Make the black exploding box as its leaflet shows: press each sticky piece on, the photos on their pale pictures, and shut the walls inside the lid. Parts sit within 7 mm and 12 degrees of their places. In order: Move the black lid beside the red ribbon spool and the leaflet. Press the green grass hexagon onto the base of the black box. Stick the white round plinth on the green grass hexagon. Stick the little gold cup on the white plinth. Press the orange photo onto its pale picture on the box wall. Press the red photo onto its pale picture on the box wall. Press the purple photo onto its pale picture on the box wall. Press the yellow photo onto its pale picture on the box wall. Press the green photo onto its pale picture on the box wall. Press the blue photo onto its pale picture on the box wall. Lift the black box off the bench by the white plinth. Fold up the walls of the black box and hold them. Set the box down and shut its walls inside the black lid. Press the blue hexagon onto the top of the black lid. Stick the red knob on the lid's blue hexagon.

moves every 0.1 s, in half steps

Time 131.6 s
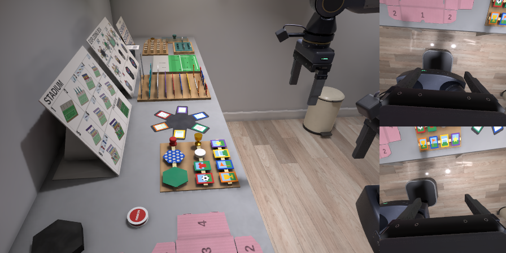C535 R579584411500600500495500600110e655516397 L584586333500600500495500600110e626515268

R502498499 L502498499
B501498500
B504491500
L502500499 B508482500
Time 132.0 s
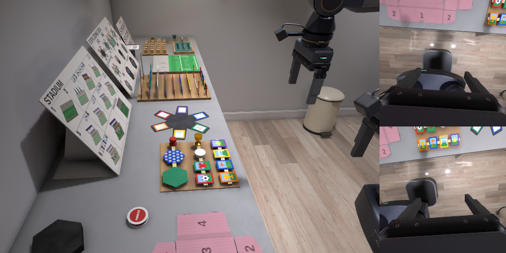C535 R578583412500600500495500600110e654516399 L584586335500600500495500600110e625515269

B513472500
B517464500
B521456500
B523450500
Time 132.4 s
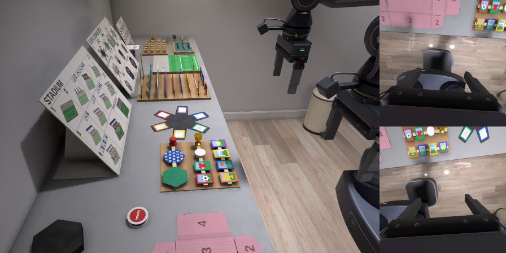C535 R569584428500600500495500600110e647516412 L575586350500600500495500600110e618515283

B526444500
B527440501
B529437501
B529437500
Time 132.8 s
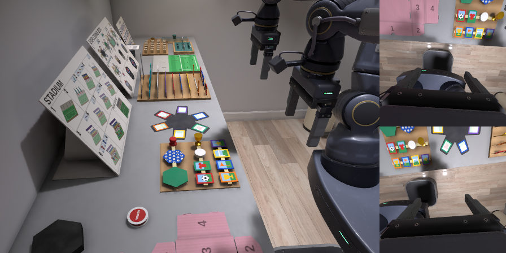C535 R556584453500600500495500600110e634516436 L562586375500600500495500600110e605515307

B530435500
B530436500
B528440500
B526444500
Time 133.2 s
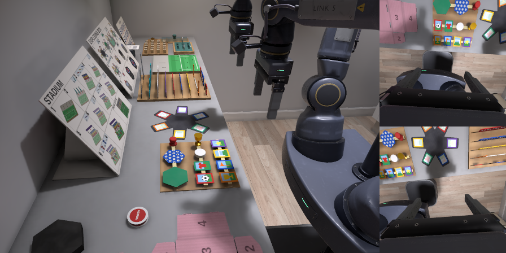C535 R542584479500600500495500600110e621516462 L548586401500600500495500600110e591515333

B524448500
B521455500
B518462500
B513471501
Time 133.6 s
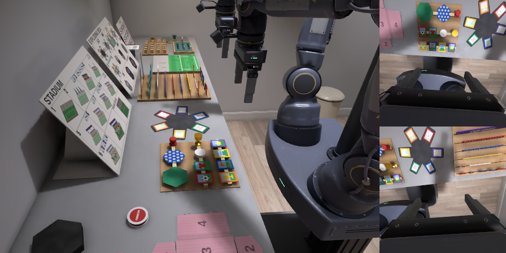C535 R533584497500600500495500600110e611516481 L539586419500600500495500600110e581515352

B509479500
B505488500
hold
hold
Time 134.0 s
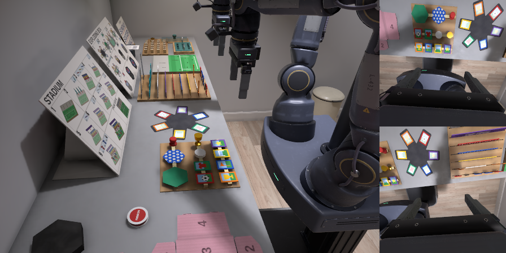C535 R531584500500600500495500600110e608516487 L537586423500600500495500600110e579515357

hold
hold
hold
hold
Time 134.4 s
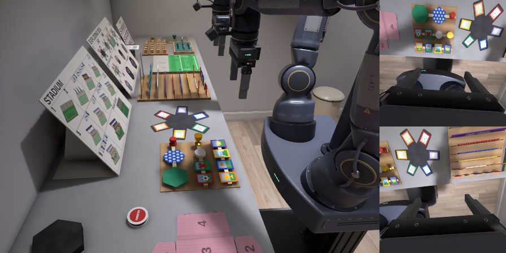C535 R531584501500600500495500600110e607516487 L537586423500600500495500600110e578515357

hold
L493504490501500502500
L478508480500502504500
L456518460501502506500
L436526443500504509500
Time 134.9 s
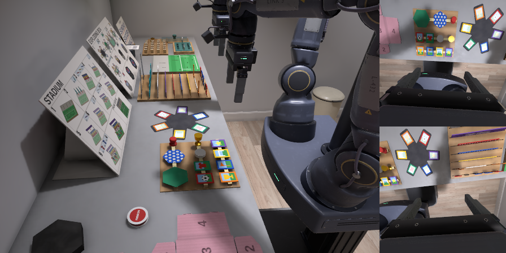C535 R531584501500600500495500600110e607516487 L532588419498600500496500600110e578515356

L419534428501504511500
L408538420500506513500
L403540415500506513500
L403540415500506513500
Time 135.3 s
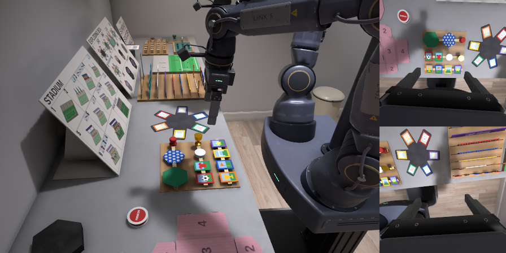C535 R531584500500600500495500600110e608516487 L513596403490599501500499600110e575516351

L404538417500506513500
L401538416501506515500
L404538417500506513500
L404538417500506513500
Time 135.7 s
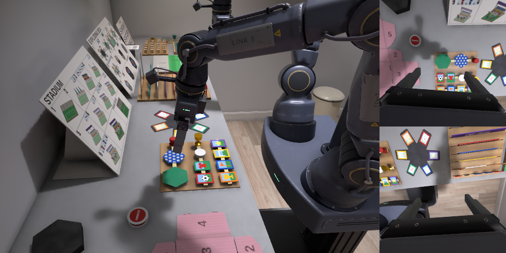C535 R531584500500600500495500600110e608516487 L492604386481598502504499600110e568519348

L402540418501506515500
L402540418501504515500
L402538418501504515500
L401538416501506515500
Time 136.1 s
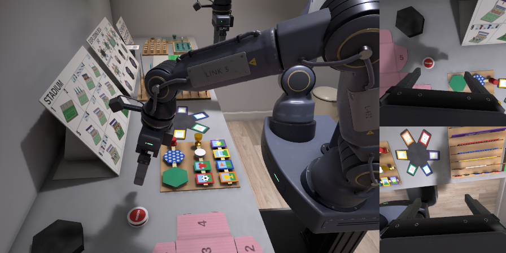C535 R531584500500600500495500600110e608516487 L471613368471596504508499600110e557526344

L402538418500506513500
L404538422500506513500
L403538420501506515500
L406536421501506515500
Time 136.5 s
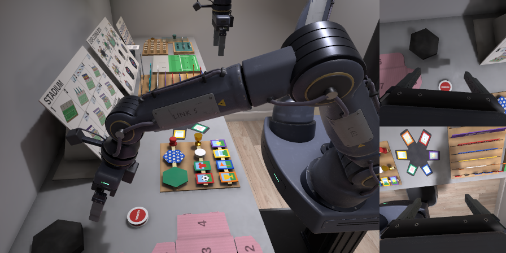C535 R531584500500600500495500600110e608516487 L451621351463593506513499599110e545537338

L412534427500504513500
L426528442501504511500
L449518459500502509500
L471510475501502506500
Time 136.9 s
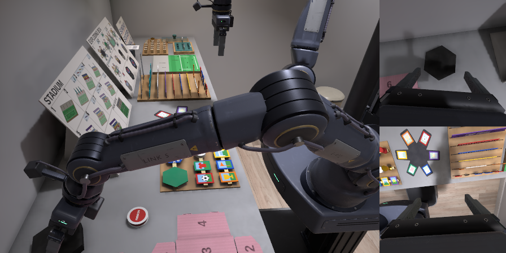C535 R531584500500600500495500600110e608516487 L435628338457590507516500599110e536551333

L486502491
hold
hold
hold
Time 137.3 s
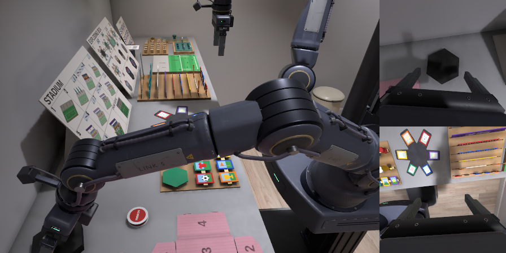C535 R531584500500600500495500600110e608516487 L433629336455589508517500599110e535553332

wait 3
L503496501
hold
L503496501
L503498501
hold
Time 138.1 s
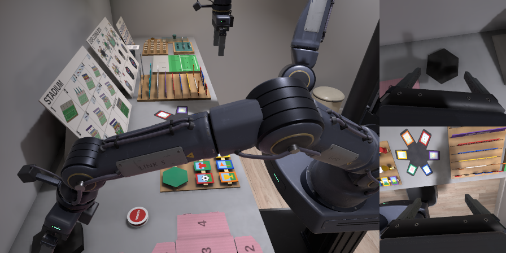C535 R531584500500600500495500600110e608516487 L433628337455589508517500599110e535553332

hold
L498504501
L494514501
L488528502
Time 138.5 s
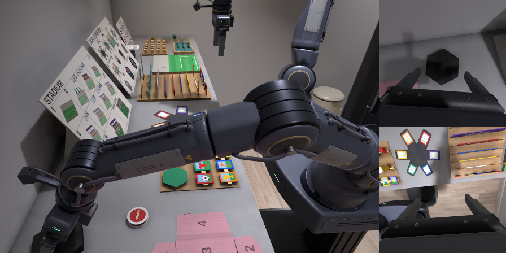C535 R531584500500600500495500600110e608516487 L432630337455589508517500599110e534554332

L483540502
L480546504
L480544504
L486534503
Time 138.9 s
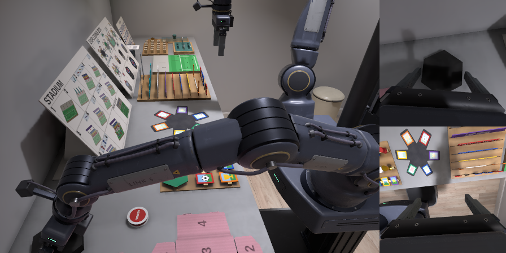C535 R531584500500600500495500600110e608516487 L428640338455589508517500599110e529562334

L492522502
L496508502
hold
hold
L502498499500500500495
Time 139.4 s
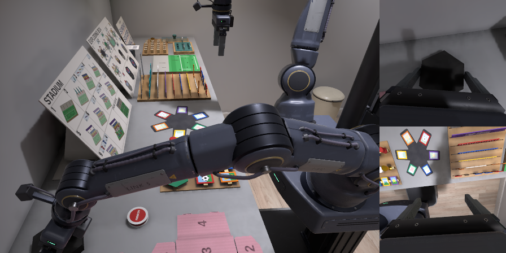C535 R531584500500600500495500600110e608516487 L427642338455589508517500599110e528564334

hold
hold
L503498501500500500495
hold
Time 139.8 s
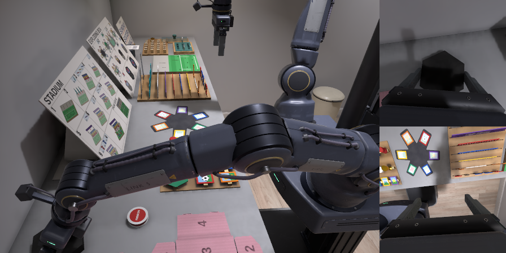C535 R531584500500600500495500600110e608516487 L427642338455589508517500599102e528564334

L502498499498500501495
L502498499
L502498499501500502495
hold
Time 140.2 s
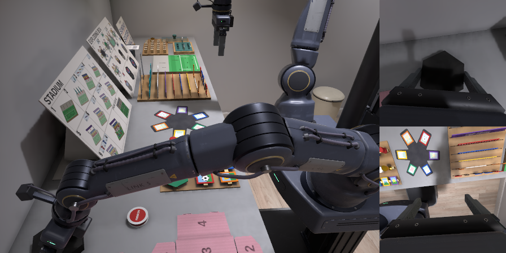C535 R531584500500600500495500600110e608516487 L427642338455589508517500599100e528564334

L502498499500500500505
hold
hold
L503486501
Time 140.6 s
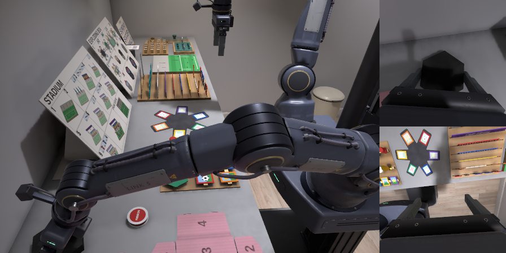C535 R531584500500600500495500600110e608516487 L427642338455589507517500599100e528564334

L504472503
L510454511500502500500
L519448524500504500500
L536462547500510500500
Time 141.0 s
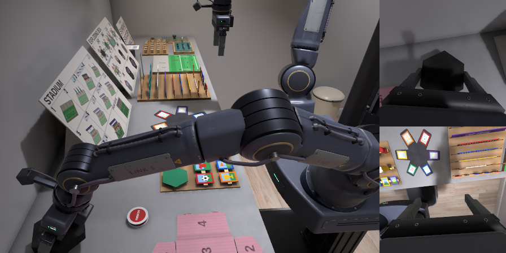C535 R531584500500600500495500600110e608516487 L430633341455589508519500598100e530558335

L553482565500514500500
L565494583500518500500
L573498590500520500500
L577498598502522499500
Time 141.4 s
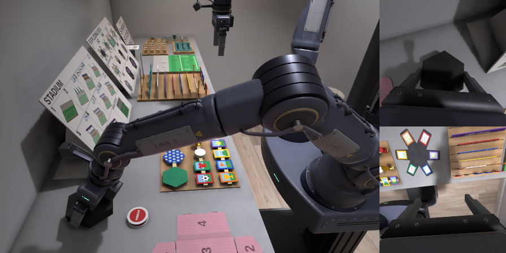C535 R531584500500600500495500600110e608516487 L443632359456589514532501595100e537546337

L573500590502520499500
L565508581500518500500
L555516570500516500500
L538518546500512500500
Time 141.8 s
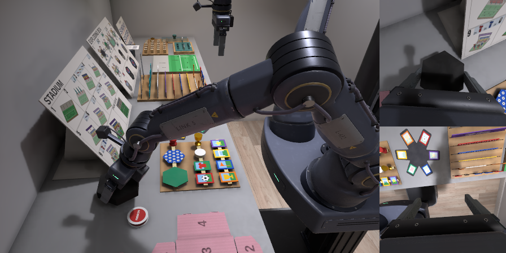C535 R531584500500600500495500600110e608516487 L456634375458589519543501590100e542539341

L522520525
L509512509
L504504503
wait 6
L501498497
